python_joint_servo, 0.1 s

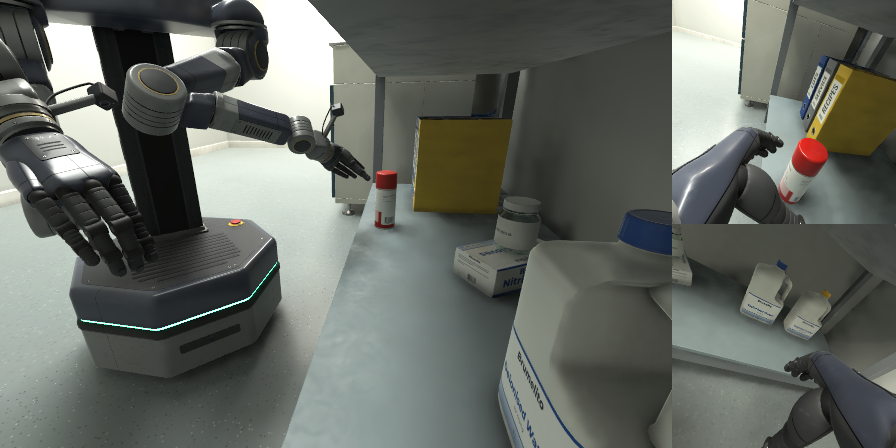R joints -5 24 3 108 17 -92 -14, 503 -114 220, 5 12 -99, 91 40 9, 96, tips 15 -12 123, 21 106 124, 4 106 125, -13 107 122, -28 104 102. L joints -51 68 132 124 -91 -19 115, 224 476 187, 38 68 -63, 87 -49 0, 96, tips 15 13 123, 21 -106 124, 4 -106 125, -13 -106 122, -28 -104 102. Torso joints 109. Camera 927 -91 374, -78 52 -36, 56 83 -1
right.servo_j([-0.087, 0.417, 0.059, 1.878, 0.305, -1.612, -0.241])
right.gripper.move(0.096)
right.move_thumb(0.015, -0.012, 0.123)
right.move_index(0.021, 0.106, 0.124)
right.move_middle(0.004, 0.106, 0.125)
right.move_ring(-0.013, 0.107, 0.122)
right.move_little(-0.028, 0.104, 0.102)
left.servo_j([-0.882, 1.188, 2.303, 2.168, -1.594, -0.327, 2.011])
left.gripper.move(0.096)
left.move_thumb(0.015, 0.013, 0.123)
left.move_index(0.021, -0.106, 0.124)
left.move_middle(0.004, -0.106, 0.125)
left.move_ring(-0.013, -0.106, 0.122)
left.move_little(-0.028, -0.104, 0.102)
torso.move(0.109)

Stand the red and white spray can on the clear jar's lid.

left.servo_j([-0.870, 1.106, 2.401, 2.182, -1.267, -0.297, 1.787])
left.move_middle(0.004, -0.107, 0.125)
left.move_ring(-0.013, -0.107, 0.121)
left.move_little(-0.028, -0.104, 0.103)
